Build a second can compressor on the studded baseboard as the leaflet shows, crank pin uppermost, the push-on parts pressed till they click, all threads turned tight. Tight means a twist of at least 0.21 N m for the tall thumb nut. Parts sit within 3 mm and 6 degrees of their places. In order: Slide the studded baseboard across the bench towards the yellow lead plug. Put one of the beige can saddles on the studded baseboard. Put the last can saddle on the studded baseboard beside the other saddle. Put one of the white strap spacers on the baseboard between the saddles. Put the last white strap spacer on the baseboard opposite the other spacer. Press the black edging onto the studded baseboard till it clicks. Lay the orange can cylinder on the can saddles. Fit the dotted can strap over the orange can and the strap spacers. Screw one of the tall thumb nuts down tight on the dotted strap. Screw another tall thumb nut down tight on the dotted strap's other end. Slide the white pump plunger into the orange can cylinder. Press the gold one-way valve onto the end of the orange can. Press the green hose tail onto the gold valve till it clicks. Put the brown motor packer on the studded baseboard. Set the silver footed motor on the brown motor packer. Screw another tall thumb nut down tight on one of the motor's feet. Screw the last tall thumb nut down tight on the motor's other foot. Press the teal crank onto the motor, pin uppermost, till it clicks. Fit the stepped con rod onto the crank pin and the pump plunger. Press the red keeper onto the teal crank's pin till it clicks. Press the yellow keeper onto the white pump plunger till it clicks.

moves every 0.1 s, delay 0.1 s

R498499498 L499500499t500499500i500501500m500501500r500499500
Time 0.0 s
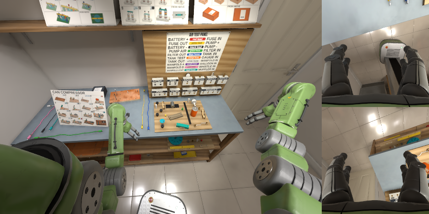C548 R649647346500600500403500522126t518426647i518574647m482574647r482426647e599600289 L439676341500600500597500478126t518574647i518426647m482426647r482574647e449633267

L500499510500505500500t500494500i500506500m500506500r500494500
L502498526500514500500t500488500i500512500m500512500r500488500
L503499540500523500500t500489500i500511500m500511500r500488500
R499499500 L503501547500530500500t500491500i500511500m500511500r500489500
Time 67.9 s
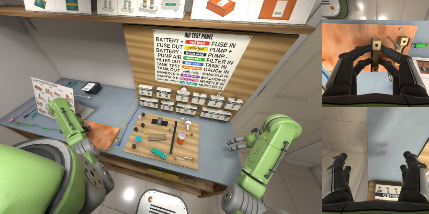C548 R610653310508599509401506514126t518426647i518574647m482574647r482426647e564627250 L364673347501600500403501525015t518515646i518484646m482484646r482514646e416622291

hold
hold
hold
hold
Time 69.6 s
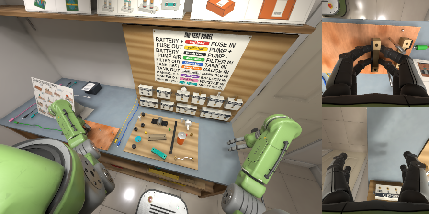C548 R610653310508599509401506514126t518426647i518574647m482574647r482426647e563627250 L364677346500600501403499523015t518515646i518484646m482484646r482514646e416624290

L501504499
L501504499
L501504499
L501504499
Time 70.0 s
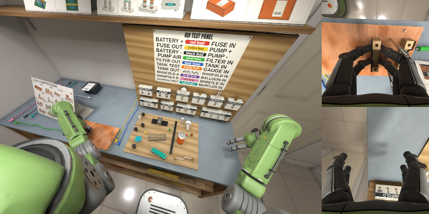C548 R610653310508599509401506514126t518426647i518574647m482574647r482426647e564627250 L364679347500600501403499523015t518515646i518484646m482484646r482514646e417625290

L500505499
hold
L501501499
L501499499
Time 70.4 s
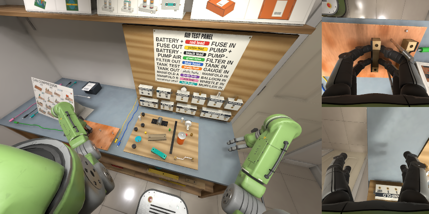C548 R610653310508599509401506514126t518426647i518574647m482574647r482426647e563627250 L364681347500600501403499523015t518515646i518484646m482484646r482514646e417626290

hold
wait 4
L500499498t500493497i500509497m500510497r500491497
Lt500499500i500502500m500502500r500498500
Lt500501500i500499500m500499500r500501500
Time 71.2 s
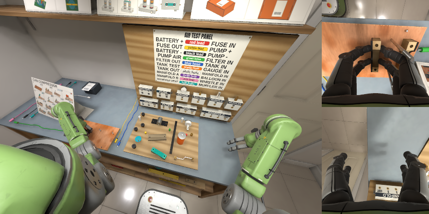C548 R610653310508599509401506514126t518426647i518574647m482574647r482426647e564627250 L364681347499600501403499523015t518515646i518484646m482484646r482515646e417626290

Lt500502500i500499500m500499500r500501500
L501500499i500498499m500498499r500502499
Lt500502500i500498500m500498500r500502500
Lt500506500i500494500m500494500r500507500
hold
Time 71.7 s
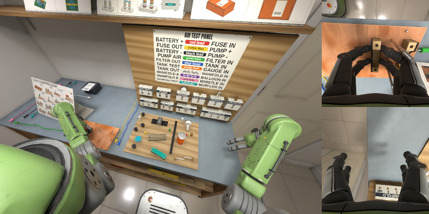C548 R610653310508599509401506514126t518426647i518574647m482574647r482426647e564627250 L364681346500600501403499523020t518518646i518481646m482481646r482517646e417626290

Lt500504500m500497500
hold
L501493499t500501500
L503480500500498500500
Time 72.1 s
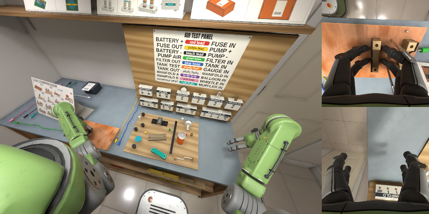C548 R610653310508599509401506514126t518426647i518574647m482574647r482426647e564627250 L364681346500600501403499523031t518523646i518476646m482476646r482523646e417626290

L510470503500492500500
L526466509500482500500
L540470513500473500500
L547477516500468499500
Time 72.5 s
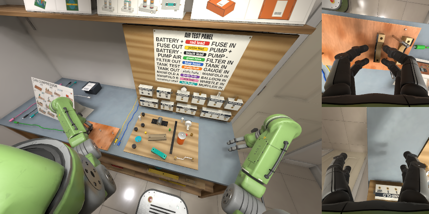C548 R610653310508599509401506514126t518426647i518574647m482574647r482426647e564627250 L369671348499600501401499510032t518524646i518476646m482476646r482524646e419622290

L548485517500467499500
L546489517500466499500
L544492516500466499500
L543494515500466498500
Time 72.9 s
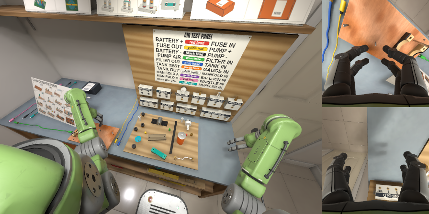C548 R610653310508599509401506514126t518426647i518574647m482574647r482426647e563627250 L388663356498600501407499464032t518524646i518476646m482476646r482524646e428618291

L543495515500466498500
L543496515500466499500
L542496515500466499500
L542497515500466499500
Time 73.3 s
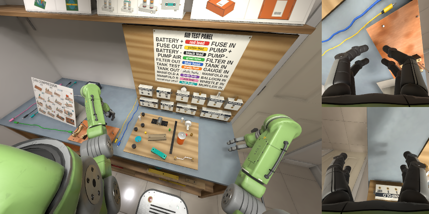C548 R610653310508599509401506514126t518426647i518574647m482574647r482426647e563627250 L406661363499600500435500424032t518524646i518476646m482476646r482524646e435613292

L543498515500466499500
L545499516501466499500e516494509
L548500517501466499500
L550502518500467499500
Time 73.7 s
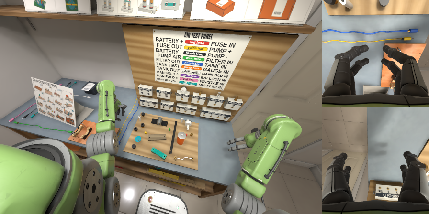C548 R610653310508599509401506514126t518426647i518574647m482574647r482426647e563627250 L424661370499600500480500402032t518524646i518476646m482476646r482524646e442609295

L547505516500471500500
L537511512501479500500
L523512507501487499500
L510507503501494499500
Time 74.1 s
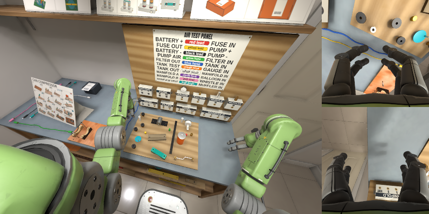C548 R610653310508599509401506514126t518426647i518574647m482574647r482426647e563627250 L443663377499600500521500402032t518524646i518476646m482476646r482524646e448606300

hold
hold
hold
hold
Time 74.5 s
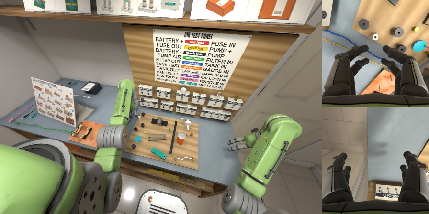C548 R610653310508599509401506514126t518426647i518574647m482574647r482426647e563627250 L446665378500600500526500403032t518524646i518476646m482476646r482524646e449607300

L507508501t500499500r500499500
L512516503t500498500i500502500m500502500r500497500
L511521502t500494498i500508498m500507498r500491497
L506522501500500500500t500499500i500500501m500500501r500499500
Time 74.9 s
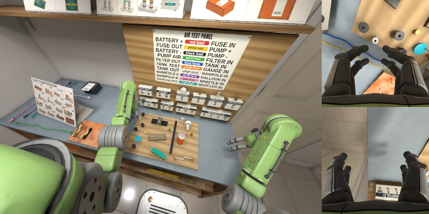C548 R610653310508599509401506514126t518426647i518574647m482574647r482426647e563627250 L449669379500600500526500403031t518523646i518476646m482477646r482523646e450608301

L503519499t500496499i500505499m500505499r500494499
L501512499t500502501i500498501m500498501r500504501
L500506499r500503501
hold
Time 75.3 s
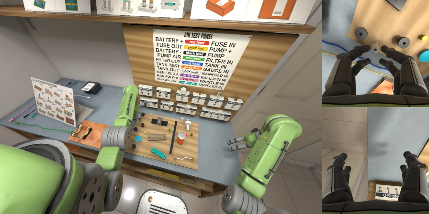C548 R610653310508599509401506514126t518426647i518574647m482574647r482426647e563627250 L451677379500600500526500403023t518520646i518481646m482481646r482518645e451611302

hold
hold
Lt500495500i500504500m500504500r500495500
hold
Lt500495500i500504500r500495500
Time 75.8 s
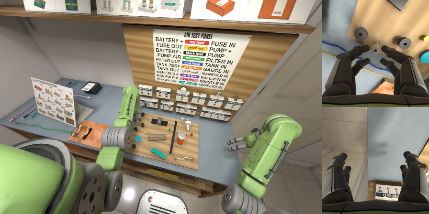C548 R610653310508599509401506514126t518426647i518574647m482574647r482426647e563627250 L451677379500600500526500403023t518519646i518480646m482480646r482519647e451611302

Lt500495500i500504500m500504500r500495500
Lt500496500i500504500m500504500r500495500
Lt500495500i500504500m500504500r500495500
Lt500495500i500505500m500504500r500495500
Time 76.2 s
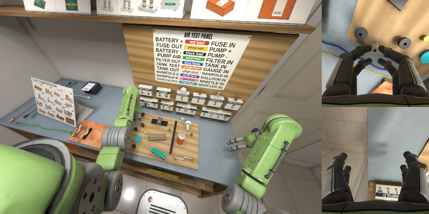C548 R610653310508599509401506514126t518426647i518574647m482574647r482426647e563627250 L451677379500600500526500403013t518514647i518484647m482485646r482513647e451611302

Lt500501500i500499500m500504500r500495500
Lm500504501r500495500
Li500500499m500504500r500495500
Lm500505500r500496500
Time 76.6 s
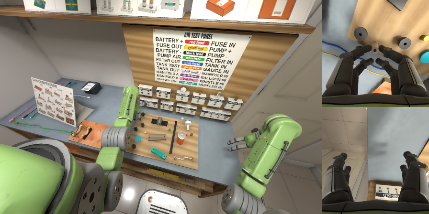C548 R610653310508599509401506514126t518426647i518574647m482574647r482426647e563627250 L451677379500600500526500403014t518514647i518484647m482489647r482508647e451611302

Lm500506500r500497500
Lt500499500m500503500r500499500
Lt500494498i500507498m500506497r500492497
Lt500490496i500513495m500512493r500486493
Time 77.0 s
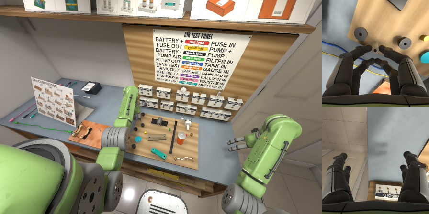C548 R610653310508599509401506514126t518426647i518574647m482574647r482426647e563627250 L451677379500600500526500403014t518514647i518484646m482493647r482506647e451611302

Lt500488495i500517493m500516491r500482490
hold
hold
L497483499500503500500
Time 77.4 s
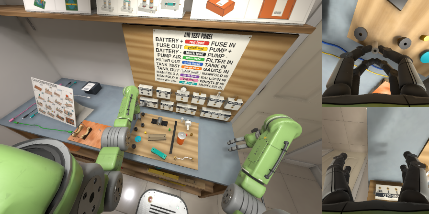C548 R610653310508599509401506514126t518426647i518574647m482574647r482426647e563627250 L451677379500600500526500403010t518512646i518486646m482493646r482504646e451611302

L493467498500506500500
L480457496500513500500
L465457492500519500500
L451462491500524500500
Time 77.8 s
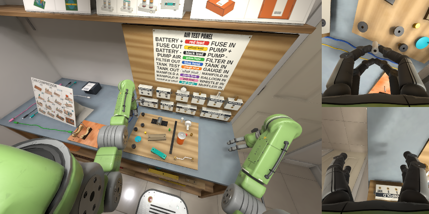C548 R610653310508599509401506514126t518426647i518574647m482574647r482426647e563627250 L445664378500600500512500401010t518512646i518486646m482493646r482504646e449607301

L443470490500527500500e478494501
Re501499501 L439477489499529500500e476498502
L438481489499531500500
L437484489500532501500
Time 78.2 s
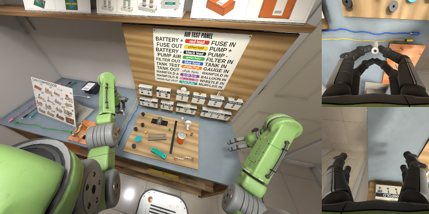C548 R610652310508599509401506514126t518426647i518574647m482574647r482426647e563626250 L421652374500600501473501404010t518512646i518486646m482493646r482504646e441604300

L437487489500532501500
L437490488500532501500
L436492488500532501500
L436494488500531501500
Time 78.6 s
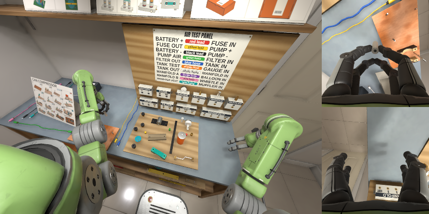C548 R610652310508599509401506514126t518426647i518574647m482574647r482426647e563626250 L395647370501600500432501427010t518512646i518486646m482493646r482504646e429602302

L437496488501529501500
L438499488501526501500
L441502489501523501500
L454509491501517502500
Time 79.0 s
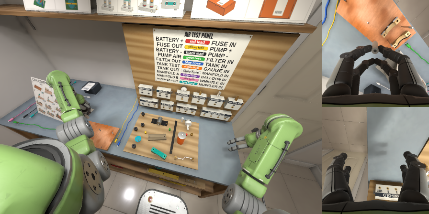C548 R610652310508599509401506514126t518426647i518574647m482574647r482426647e563626250 L368646365501600500408501460010t518512646i518486646m482493646r482504646e414601304

L469514494501510502500
L486510496500505501500
hold
L501499499
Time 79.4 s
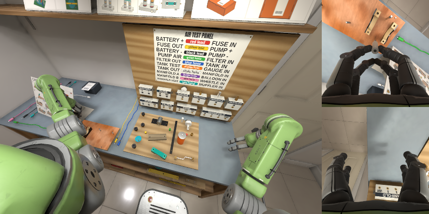C548 R610652310508599509401506514126t518426647i518574647m482574647r482426647e564626250 L357650363501600500404501473010t518512646i518486646m482493646r482504646e406600305

L501499499501499502500
hold
hold
L501500499
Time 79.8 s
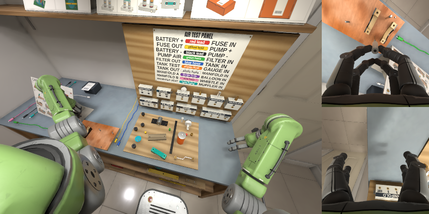C548 R610652310508599509401506514126t518426647i518574647m482574647r482426647e563626250 L356650363499600501404500473010t518512646i518486646m482493646r482504646e406601305

L502501499
L502503500
L501504500
L501503499
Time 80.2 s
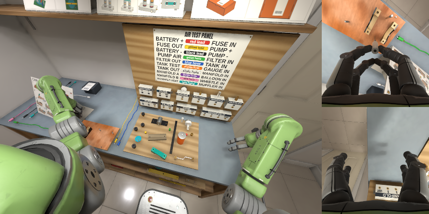C548 R610652310508599509401506514126t518426647i518574647m482574647r482426647e564626250 L357652363500600501404500472010t518512646i518486646m482493646r482504646e406602305

L501503498
L501504498
L501504499
L501504499
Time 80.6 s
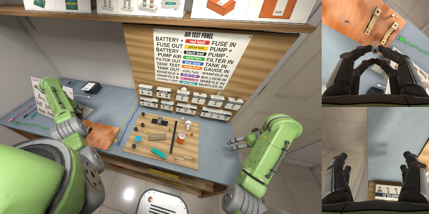C548 R610652310508599509401506514126t518426647i518574647m482574647r482426647e564626250 L357654363500600501404500472010t518512646i518486646m482493646r482504646e407603305

L501504499
L501504499
hold
hold
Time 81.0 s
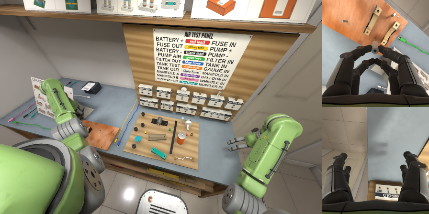C548 R610652310508599509401506514126t518426647i518574647m482574647r482426647e564626250 L357656363500600501404500472010t518512646i518486646m482493646r482504646e407604304

L500499498
hold
L501501499
L501509499
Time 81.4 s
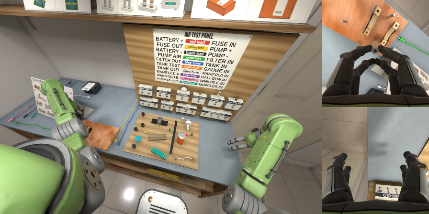C548 R610652310508599509401506514126t518426647i518574647m482574647r482426647e564626250 L357656363499600501404500472010t518512646i518486646m482493646r482504646e407604304

L501519499
L501524498
L501525499
L501524499
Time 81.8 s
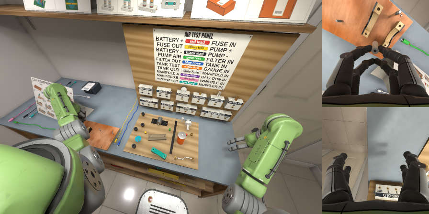C548 R610652310508599509401506514126t518426647i518574647m482574647r482426647e564626250 L357664363500600501404500472010t518512646i518486646m482493646r482504646e407607304

L501522498
L501517498
L501512499
L500505499
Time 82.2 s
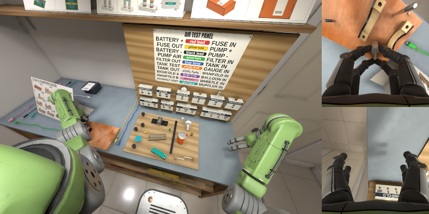C548 R610652310508599509401506514126t518426647i518574647m482574647r482426647e564626250 L357673363500600501404500472010t518512646i518486646m482493646r482504646e407611304

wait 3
Lt500495498i500508497m500508496r500492496
Lt500501500i500501500m500501500r500499500
Li500499500m500499500r500501500
Lt500502500i500499500m500499500r500501500
Lt500502500i500498500m500498500r500502500
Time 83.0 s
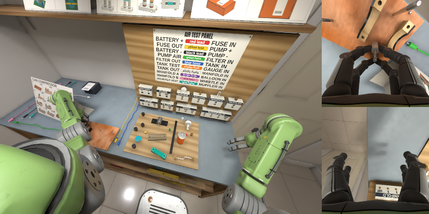C548 R610652310508599509401506514126t518426647i518574647m482574647r482426647e563626250 L357674363499600501404500472013t518513646i518485646m482492647r482506647e407611304

Lt500503500i500497500m500498500r500502500
Lt500508500i500491500m500488500r500512500
Lm500488500r500515500
Lt500504500i500495500
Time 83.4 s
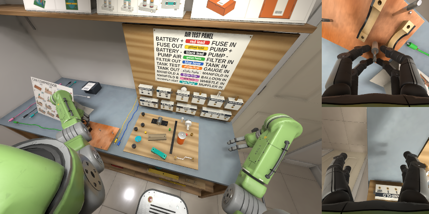C548 R610652310508599509401506514126t518426647i518574647m482574647r482426647e564626250 L357675363500600501404500472024t518519646i518479646m482485646r482512647e407611304

Li500500501
L501490499i500502500m500498500
L501476499i500502500
L505462499e502492500
